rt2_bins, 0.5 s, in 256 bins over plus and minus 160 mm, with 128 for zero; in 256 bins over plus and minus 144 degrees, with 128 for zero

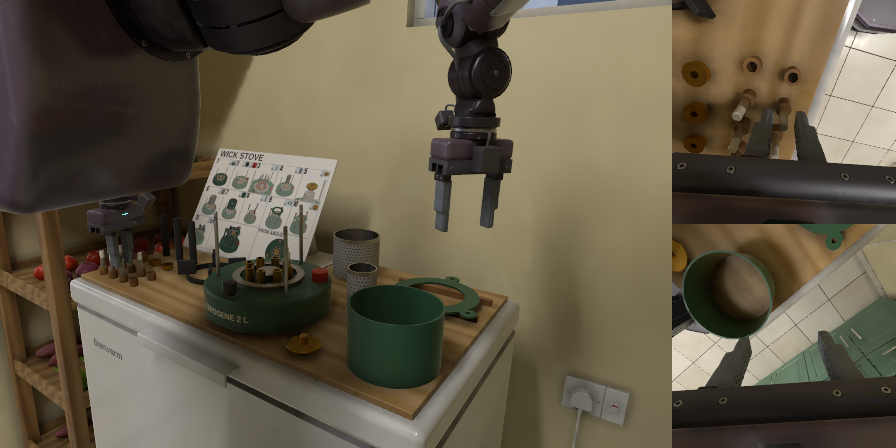R 456 -324 243, 0 0 -100, 74 -68 0, 69. L 421 407 65, 0 0 -100, -100 -4 0, 22. Base. Camera -220 -451 407, 86 44 -25, 46 -89 2

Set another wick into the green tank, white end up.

0 128 128 128 128 128 128 95 128 128 128 128 128 128 237 128 128 128
